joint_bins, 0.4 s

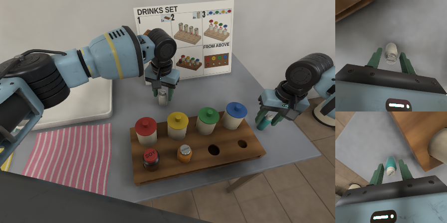R joints 106 41 -84 87 81 -88 45, 565 -253 46, -1 0 -100, -1 100 0, 42. L joints 107 20 -84 71 79 -88 40, 606 123 49, 1 0 -100, 17 98 0, 50. Torso joints 394. Base. Head 12 52. Camera 192 16 490, 60 13 -79, 21 -98 0

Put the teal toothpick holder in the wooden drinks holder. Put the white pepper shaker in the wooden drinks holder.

128 128 128 128 128 128 128 78 128 128 128 128 128 128 128 97 128 128 128 128 128 128
